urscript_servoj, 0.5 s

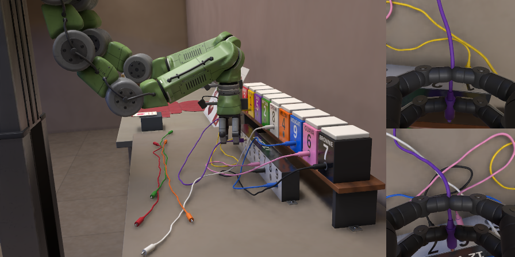R joints -9 10 19 83 121 146 56, 516 -133 101, 1 -1 -100, 29 96 -1, 0, tips 18 -6 130, 18 5 130, -18 10 129, -18 -10 129. L joints -11 13 33 62 127 138 53, 562 109 121, 1 0 -100, -8 100 0, 0, tips 19 6 130, 18 -5 130, -18 -10 129, -18 10 129. Torso joints 800. Base. Camera 288 -1287 447, 10 97 -24, 99 -12 -5
servoj([-0.1538, 0.1670, 0.3401, 1.4542, 2.1058, 2.5531, 0.9848]) # right
rq_move(255) # right
set_thumb([0.018, -0.006, 0.130]) # right
set_index([0.018, 0.005, 0.130]) # right
set_middle([-0.018, 0.010, 0.129]) # right
set_ring([-0.018, -0.010, 0.129]) # right
servoj([-0.1852, 0.2316, 0.5735, 1.0846, 2.2228, 2.4023, 0.9219]) # left
rq_move(255) # left
set_thumb([0.019, 0.006, 0.130]) # left
set_index([0.018, -0.005, 0.130]) # left
set_middle([-0.018, -0.010, 0.129]) # left
set_ring([-0.018, 0.010, 0.129]) # left
set_torso([0.800])
set_base([0.000, 0.000, 0.0000])

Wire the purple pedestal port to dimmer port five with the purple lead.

servoj([-0.2435, 0.3185, 0.1238, 1.2914, 2.4094, 2.1187, 1.0934]) # right
rq_move(254) # right
set_thumb([0.018, 0.013, 0.113]) # right
set_index([0.018, -0.024, 0.104]) # right
set_middle([-0.018, -0.017, 0.107]) # right
set_ring([-0.018, 0.018, 0.107]) # right
servoj([-0.1751, 0.3804, 0.4775, 0.9778, 2.2980, 2.2920, 0.9086]) # left
set_thumb([0.018, -0.013, 0.114]) # left
set_index([0.018, 0.024, 0.104]) # left
set_middle([-0.018, 0.017, 0.108]) # left
set_ring([-0.018, -0.018, 0.107]) # left
